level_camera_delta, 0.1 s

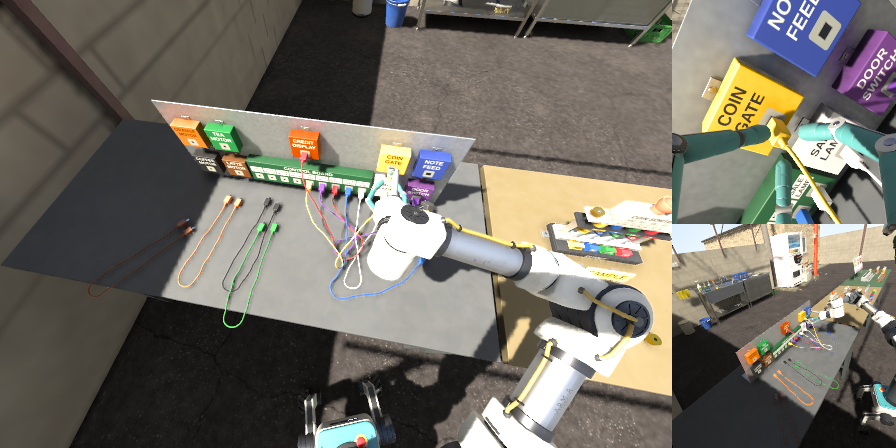R 150 551 423, 16 40 90, -7 92 -39, 30, tips 0 -21 200, 19 11 200, -19 11 200. Base. Camera 753, 0 89 46, 100 0 0

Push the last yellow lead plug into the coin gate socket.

R498502498503500500500t500500500i501500500m500500500
